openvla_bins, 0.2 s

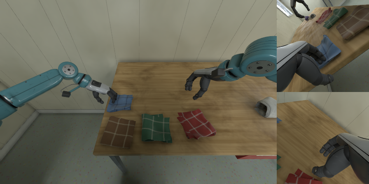R 230 1 428, -17 76 62, -10 -64 76, 44, tips 15 17 124, 21 76 125, 4 76 125. L -166 50 534, 10 70 70, -99 11 4, 44, tips 15 -18 124, 21 -76 125, 5 -77 125. Base. Head 0 45. Camera 1227, 0 -71 -71

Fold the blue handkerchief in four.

128 128 128 128 128 128 118 128 128 128 128 128 128 128 128 128 123 130 130 130 147 109 116 128 128 128 128 128 128 127 129 128 128 128 128 128 128
